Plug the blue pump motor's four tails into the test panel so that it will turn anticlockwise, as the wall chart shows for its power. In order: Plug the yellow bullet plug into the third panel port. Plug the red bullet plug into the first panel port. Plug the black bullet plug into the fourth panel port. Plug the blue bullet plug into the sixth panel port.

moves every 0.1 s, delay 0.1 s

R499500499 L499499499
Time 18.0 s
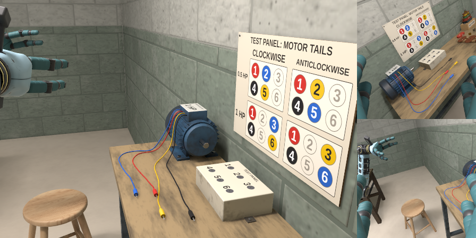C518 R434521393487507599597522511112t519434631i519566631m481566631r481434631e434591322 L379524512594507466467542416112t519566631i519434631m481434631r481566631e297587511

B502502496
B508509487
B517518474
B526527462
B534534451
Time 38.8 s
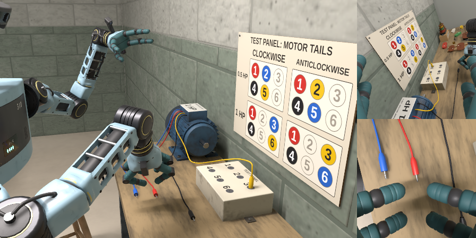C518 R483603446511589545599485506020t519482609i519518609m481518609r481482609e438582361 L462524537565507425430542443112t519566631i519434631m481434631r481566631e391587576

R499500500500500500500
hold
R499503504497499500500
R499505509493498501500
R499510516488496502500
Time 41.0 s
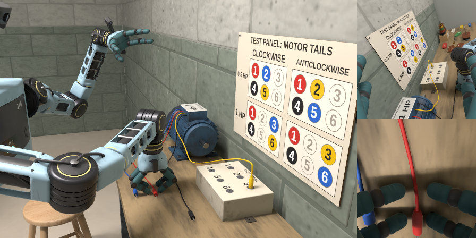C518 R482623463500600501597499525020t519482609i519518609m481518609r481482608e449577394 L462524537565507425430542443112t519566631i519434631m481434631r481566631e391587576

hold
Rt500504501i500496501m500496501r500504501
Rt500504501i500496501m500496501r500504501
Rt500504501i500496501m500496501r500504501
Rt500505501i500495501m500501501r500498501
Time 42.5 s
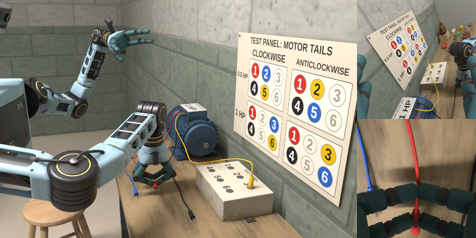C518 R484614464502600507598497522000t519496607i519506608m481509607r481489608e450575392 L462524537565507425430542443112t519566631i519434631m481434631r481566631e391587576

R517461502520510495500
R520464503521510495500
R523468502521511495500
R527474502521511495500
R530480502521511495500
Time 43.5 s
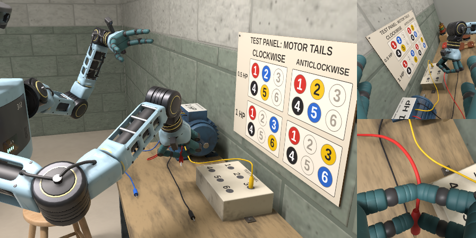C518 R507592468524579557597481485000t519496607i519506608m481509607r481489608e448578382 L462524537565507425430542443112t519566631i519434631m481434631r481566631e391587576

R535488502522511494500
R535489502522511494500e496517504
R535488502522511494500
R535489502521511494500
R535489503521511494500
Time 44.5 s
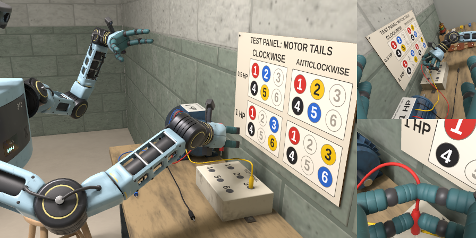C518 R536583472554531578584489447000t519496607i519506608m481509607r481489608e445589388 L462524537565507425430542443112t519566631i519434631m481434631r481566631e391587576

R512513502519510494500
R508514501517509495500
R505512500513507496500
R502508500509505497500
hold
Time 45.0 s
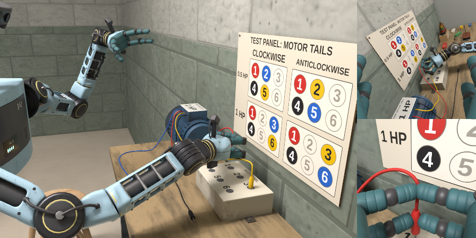C518 R542587473565508576576499435000t519496607i519506608m481509607r481489608e441597392 L462524537565507425430542443112t519566631i519434631m481434631r481566631e391587576

hold
hold
hold
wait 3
R499500499
R500506500498500500500
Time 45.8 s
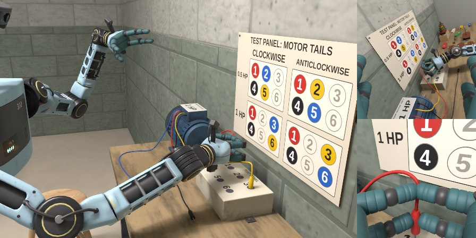C518 R542588473566506575575500434000t519495608i519505608m481509607r481489608e441598393 L462524537565507425430542443112t519566631i519434631m481434631r481566631e391587576

R500512500496500501500
R500514500
R499513499
R499512499499500500500
R499511499
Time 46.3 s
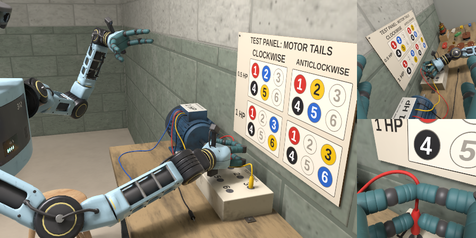C518 R542593473566509575575498434000t519495608i519505608m481509607r481489608e440598393 L462524537565507425430542443112t519566631i519434631m481434631r481566631e391587576

R499511499499500501500
R499511499498500502500
R499512499497500502500
R500511499497500502500
R499511499498500503500
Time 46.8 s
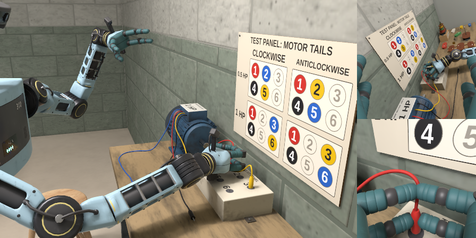C518 R542596473566512574575497434000t519495608i519505608m481509607r481489608e440598394 L462523537565507425430542443112t519566631i519434631m481434631r481566631e391587576

R500511499498500503500
R500508499
R500501499
R499499499
R499498499
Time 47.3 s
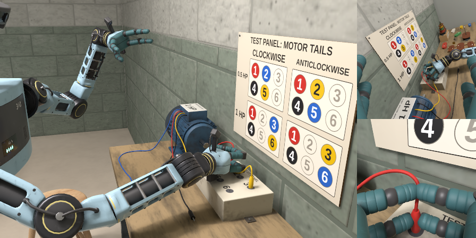C518 R542597473565515574575498434000t519495608i519505608m481509607r481489608e441598393 L462524537565507425430542443112t519566631i519434631m481434631r481566631e391587576

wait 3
Rr500516486
R499499499t500505495i500489490m500489491r500511491
Rt500495499i500502497m500500498r500501497
Rt500489501i500511501m500508501r500494501
Rt500487502i500514502m500510502r500493502
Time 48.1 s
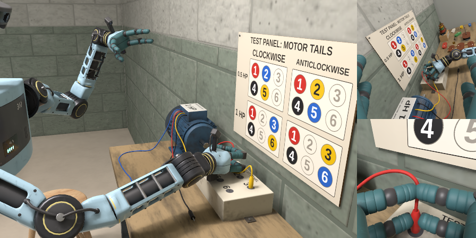C518 R542597473566515574575498434000t519492607i519506607m481510607r481488608e441598393 L462524537565507425430542443112t519566631i519434631m481434631r481566631e391587576

Ri500514503m500509502r500493502
Rt500496501i500507501m500505501
Ri500502500m500501500r500499500
Ri500499500
hold
R495498495
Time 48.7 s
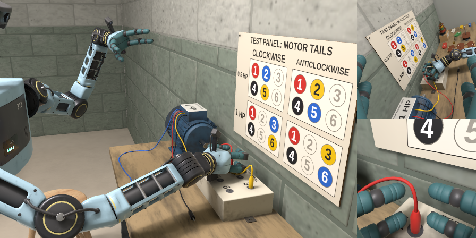C518 R542597473566515574575498434021t519482609i519519609m481518609r481482609e441598393 L462524537565507425430542443112t519566631i519434631m481434631r481566631e391587576

R489495488498499500500
R482492480495497501500e494505476
R476489471490494502500e494501467
R472489466486491503500
R470490463483488504500
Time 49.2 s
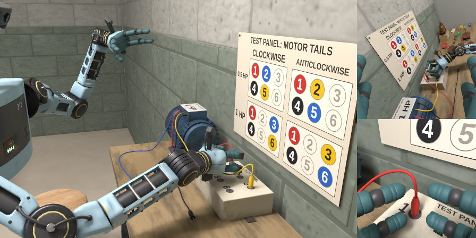C518 R536595465562523575578493438020t519482609i519518609m481518609r481482609e439599383 L462524537565507424429542443112t519566631i519434631m481434631r481566631e391587576

R469490461481487505500
R469491461480486506500
R470492460479486506500
R471494461479486506500
R473497461479486506500
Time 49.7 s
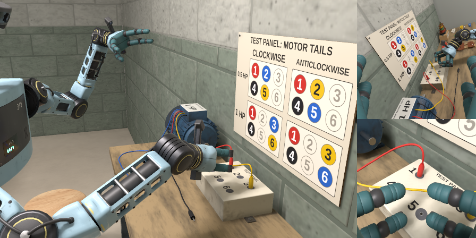C518 R523592449546547575589484456020t519482609i519518609m481518609r481482609e438591368 L462524537565507424430542443112t519566631i519434631m481434631r481566631e391587576

R475501461479486506500
R477505461479486506500
R479509461479486506500
R481513462479486506500
R483516462479486506500
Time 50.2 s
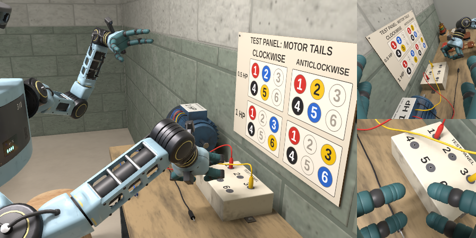C518 R514595433528571565596481479020t519482609i519518609m481518609r481482609e437584361 L462524537565507424430542443112t519566631i519434631m481434631r481566631e391587576

R485517464480487506500
R486517466481488505500
R488515470483490505500
R490512477487492504500
R493508485491494503500
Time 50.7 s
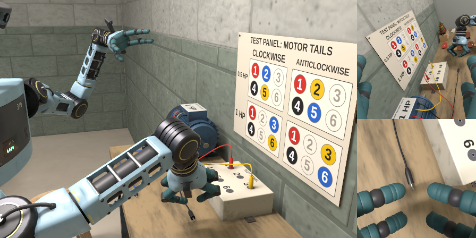C518 R509602420514586548599485499020t519482609i519518609m481518609r481482609e437579359 L462524537565507425430542443112t519566631i519434631m481434631r481566631e391587576

R496504492
hold
R499499499499500500500
hold
hold
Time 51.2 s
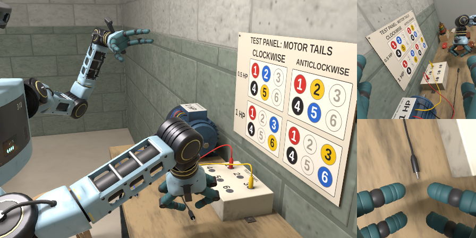C518 R508603418511589545599486503020t519482609i519518609m481518609r481482609e438579359 L462524537565507425430542443112t519566631i519434631m481434631r481566631e391587576

R499503504497498500500
R499506509493496501500
R499511517488494502500
R498514523484492502500
R498516527481491502500
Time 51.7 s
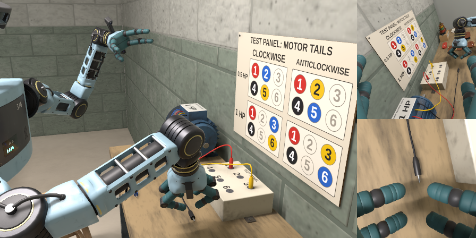C518 R508607422507593535599488510020t519482609i519518609m481518609r481482609e441577364 L462524537565507425430542443112t519566631i519434631m481434631r481566631e391587576

R497517529479490502500
R498518530479490503500
R498519529479490503500
R498524524483491502500
R498529517487493501500
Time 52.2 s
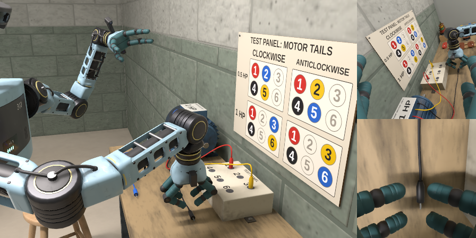C518 R507615434500600507597498526020t519482609i519518609m481518609r481482609e448574382 L462524537565507425430542443112t519566631i519434631m481434631r481566631e391587576

R498528509
R498523503
R498514500
hold
hold
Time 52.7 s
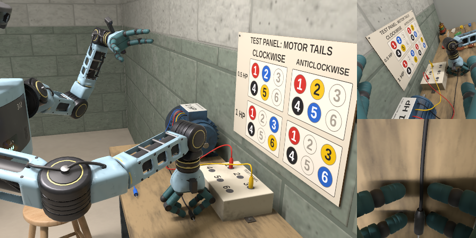C518 R507623436500600501596500529020t519482609i519518609m481518609r481482609e449576386 L462523537565507425430542443112t519566631i519434631m481434631r481566631e391587576

hold
Rm500500501
hold
Rt500505500i500495500m500496501r500504501
hold
Rt500505500i500495500m500495500r500504500
R499502499t500505500i500495500m500495500r500504500
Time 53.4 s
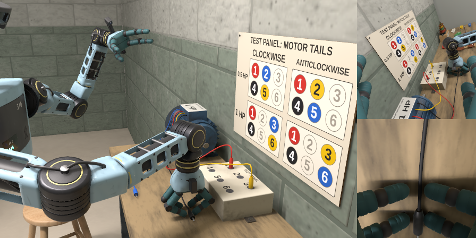C518 R507623436500600501596500529011t519487609i519514609m481514609r481486608e449576386 L462524537565507425430542443112t519566631i519434631m481434631r481566631e391587576

Rt500505500i500495500r500504500
Rt500505501m500496501r500504501
Rt500505501i500495501m500501501r500499501
Rt500505500i500495500
Rt500505500i500495500
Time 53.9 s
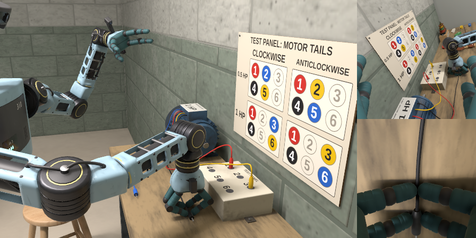C518 R507623436500600501596500529000t519494610i519508609m481512609r481488609e449576386 L462524537565507425430542443112t519566631i519434631m481434631r481566631e391587576

Rt500505499i500495499
Rt500503498i500495497m500496498r500504498
Rt500507493i500488490m500488492r500512492
Rt500511489i500482483m500482485r500518485
Rt500512488i500481482m500482484r500518484
Ri500482483m500483485r500517485
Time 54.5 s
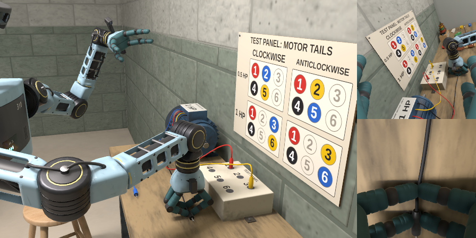C518 R507623436500600501596500529000t519496608i519507608m481510607r481490607e449576386 L462524537565507425430542443112t519566631i519434631m481434631r481566631e391587576

Rt500511490m500484486r500517486
R499502499i500483484
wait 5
R499497499
R499489499
R500479499502501500500
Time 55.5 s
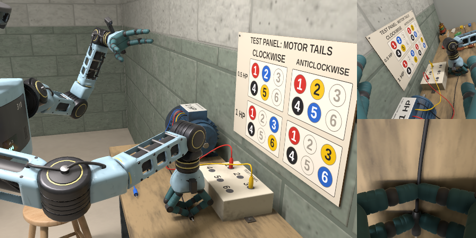C518 R507623436500600501596500529000t519496608i519506608m481510607r481490607e449576386 L462524537565507425430542443112t519566631i519434631m481434631r481566631e391587576

R501470501505502499500
R502465503510505498500r500516486
R503463505515507498500e499496491
R505461507518509497500
R506461509520509497500
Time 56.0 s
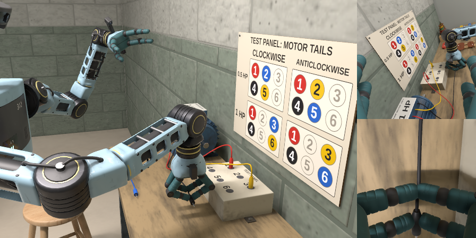C518 R508609439503599515597494522000t519496608i519506608m481510607r481490607e449573383 L462524537565507424430542443112t519566631i519434631m481434631r481566631e391587576

R507463510521510496500
R507468512522510496500
R508474513522510496500
R508480515522510496500
R508484516522510496500
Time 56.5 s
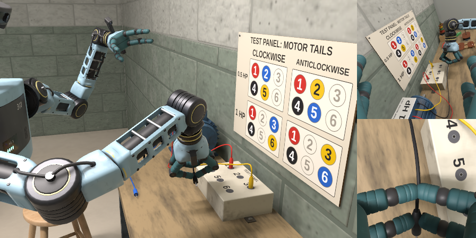C518 R512596445512589543599485505000t519496608i519506608m481510607r481490607e448574378 L462524537565507424430542443112t519566631i519434631m481434631r481566631e391587576

R508486516522510496500
R509487517522509496500
R509488517523509496500
R509488517523510496500
R509488517522510496500
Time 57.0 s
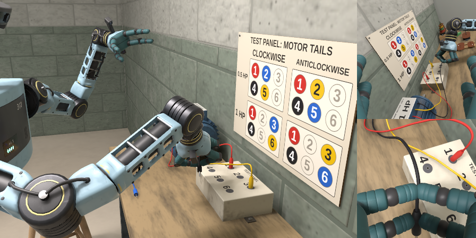C518 R516591453524571566597481485000t519496608i519506608m481510607r481490607e445581376 L462524537565507424429542443112t519566631i519434631m481434631r481566631e391587576

R508488517522510496500
R508488518522510496500
R508488518522510495500
R509488518522510495500e492524507
R509490517522510496500e491525509
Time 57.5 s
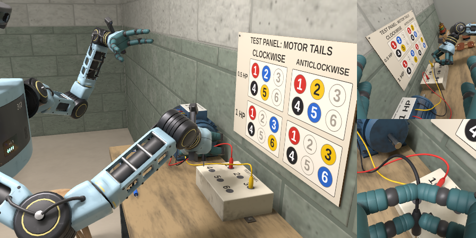C518 R520585461537547580593484466000t519496608i519506608m481510607r481490607e442589376 L462524537565507424430542443112t519566631i519434631m481434631r481566631e391587576

R508491517522510496500
R508496515522510496500
R508502512522510495500
R508508508522510496500
R507513504520510496500
